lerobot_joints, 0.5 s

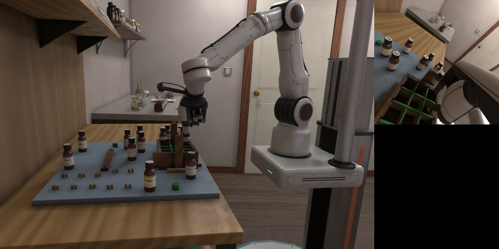R joints -20 8 117 -65 93 104, 493 -1 104, 1 -7 -100, -11 -99 7, 17, tips 21 39 177, 21 94 178, 10 62 96, -14 58 86, -31 57 77. Torso joints 484. Base. Camera 626 1004 365, -13 -97 -21, -99 13 2
{"j1.pos": -19.6, "j2.pos": 8.4, "j3.pos": 116.5, "j4.pos": -65.3, "j5.pos": 93.2, "j6.pos": 103.7, "grip.pos": 13, "thumb_x.pos": 21.0, "thumb_y.pos": 39.2, "thumb_z.pos": 176.6, "index_x.pos": 21.3, "index_y.pos": 93.9, "index_z.pos": 178.3, "middle_x.pos": 9.6, "middle_y.pos": 61.9, "middle_z.pos": 96.2, "ring_x.pos": -14.1, "ring_y.pos": 57.5, "ring_z.pos": 85.6, "little_x.pos": -30.8, "little_y.pos": 56.6, "little_z.pos": 77.2, "t1.pos": 483.9, "forward.pos": 0.0, "left.pos": 0.0, "turn_left.pos": 0.0}

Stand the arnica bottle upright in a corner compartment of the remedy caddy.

{"j1.pos": -14.0, "j2.pos": -8.2, "j3.pos": 120.3, "j4.pos": -66.5, "j5.pos": 79.5, "j6.pos": 75.1, "grip.pos": 19, "thumb_x.pos": 21.0, "thumb_y.pos": 32.2, "thumb_z.pos": 176.5, "index_x.pos": 21.1, "index_y.pos": 99.2, "index_z.pos": 178.2, "middle_x.pos": 8.6, "middle_y.pos": 60.0, "middle_z.pos": 102.8, "ring_x.pos": -14.0, "ring_y.pos": 57.4, "ring_z.pos": 91.9, "little_x.pos": -29.7, "little_y.pos": 54.4, "little_z.pos": 82.4, "t1.pos": 483.8, "forward.pos": -0.1, "left.pos": 0.1, "turn_left.pos": 0.0}
